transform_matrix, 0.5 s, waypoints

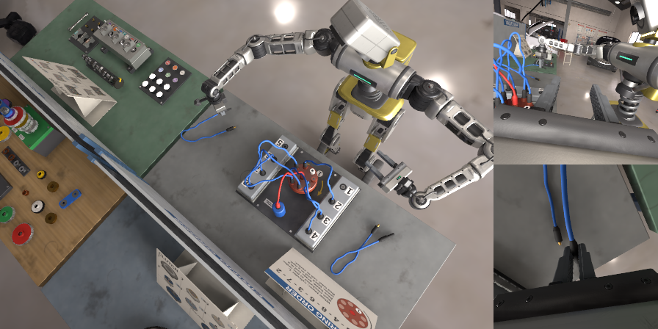R 473 -502 116, -2 1 -100, -42 -91 0, 10. L 346 213 318, -18 -98 5, -98 18 0, 50. Base. Camera 878 301 1539, -17 -34 -92, -64 75 -16
right matrix: 0.905 -0.425 -0.025 0.473 -0.425 -0.905 0.007 -0.502 -0.025 0.004 -1.000 0.116; gripper: 0.010
left matrix: 0.005 -0.984 -0.176 0.346 0.052 0.176 -0.983 0.213 0.999 -0.005 0.052 0.318; gripper: 0.050
base: 0.000 0.000 0.000

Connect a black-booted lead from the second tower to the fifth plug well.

right matrix: 0.881 -0.292 0.373 0.471 -0.264 -0.956 -0.126 -0.470 0.393 0.013 -0.919 0.306; gripper: 0.000
left matrix: 0.004 -0.984 -0.176 0.346 0.052 0.176 -0.983 0.213 0.999 -0.005 0.052 0.318
